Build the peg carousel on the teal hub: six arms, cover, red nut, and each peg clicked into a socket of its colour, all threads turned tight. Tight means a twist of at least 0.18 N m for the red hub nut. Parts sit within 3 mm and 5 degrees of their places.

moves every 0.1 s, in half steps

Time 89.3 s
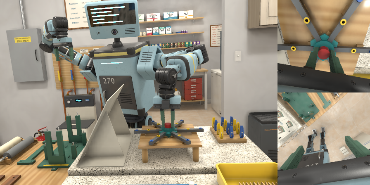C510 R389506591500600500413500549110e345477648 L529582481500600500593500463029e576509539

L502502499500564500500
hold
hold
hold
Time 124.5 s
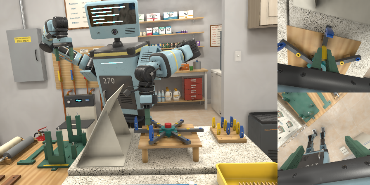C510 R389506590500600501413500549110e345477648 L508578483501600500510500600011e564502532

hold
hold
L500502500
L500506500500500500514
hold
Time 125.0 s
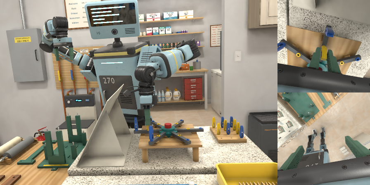C510 R389506590500600501413500549110e345477648 L508579483501600500510500600025e564502532

L500502500
hold
L500498500
L500476500
L505454502
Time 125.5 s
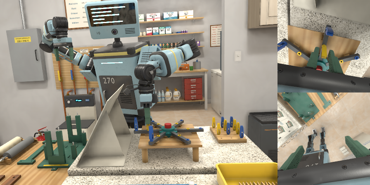C510 R389506590500600501413500549110e345477648 L508575483501600499509501600025e564502532

L528444509
L559450518500500500503
L587480525
L607512529
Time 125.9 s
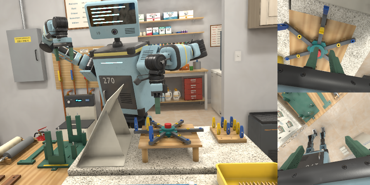C510 R389506591501600501413500549110e345477648 L522568487500600499510501600028e575502540

L614528530
L612530531
L610530532502498499500
L610530532
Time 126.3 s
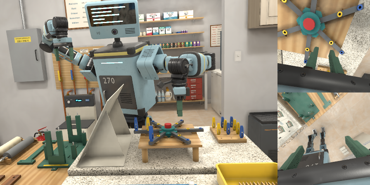C510 R389506590501600501413500549110e345477648 L546574494500600500509500600028e591519554

L613530533e543582573
L613530533e532572573
L615530532
L610528532
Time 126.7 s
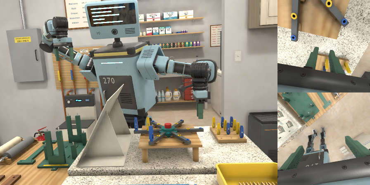C510 R389506590501600501413500549110e345477648 L571581501500600500509500600028e599536570

L608530531
L601530527
L579528522
L553526515
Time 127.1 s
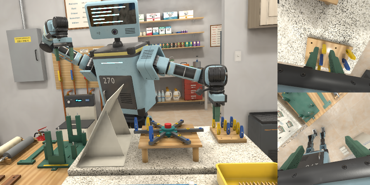C510 R389506590500600500413500549110e345477648 L590587506500600500509500600028e600545581

L527516505
L509504500
hold
hold
L498520501500498500500
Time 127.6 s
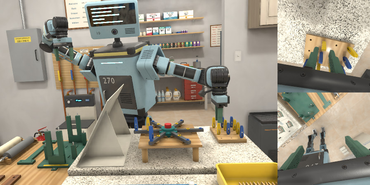C510 R389506590500600501413500549110e345477648 L592588506501600500509500600028e601545582

L497542499500496500500
L497550499
L499544498500498500472
L500526500
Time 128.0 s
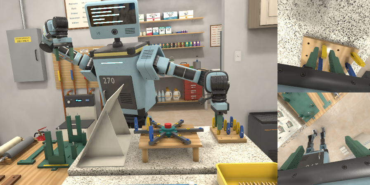C510 R389506590500600501413500549110e345477648 L591598506501600500507500600026e600547583

L500508500
hold
L500496500
L499474498
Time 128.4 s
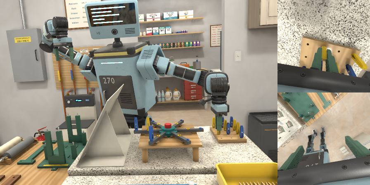C510 R389506590500600501413500549110e345477648 L591598506501600500507500600011e600547583

L494448496500498500500
L467428482500484500500e501474475
L440422466500470500500e497462451
L417436451500464500500e490452432
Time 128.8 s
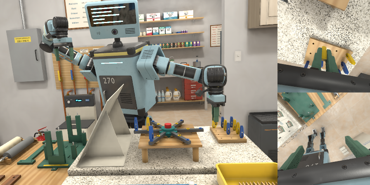C510 R389506591500600501413500549110e345477648 L585585503501600500495501600011e600542577

L401452440500462500500e483440422
L396462438500462500500e476424416
L396462438499462503500
L394462439499460503500
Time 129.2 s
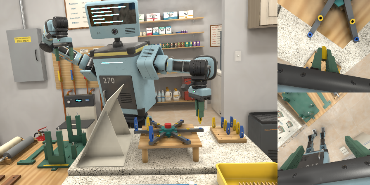C510 R389506590500600501413500549110e345477648 L563575490501600500467501594011e595526560

L393462437501460502500
L391464438500460500500e425408420
L391464438498460501500
L391468438499462503500
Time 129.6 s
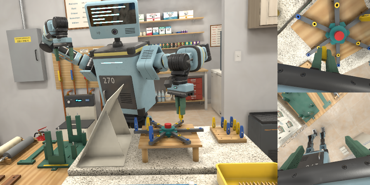C510 R388506590500600501413500549110e345477648 L540568477502600500440501580011e579506543

L394470439499462503500
L403500444498462501500
L415530451498466501500
L451550470500480500500
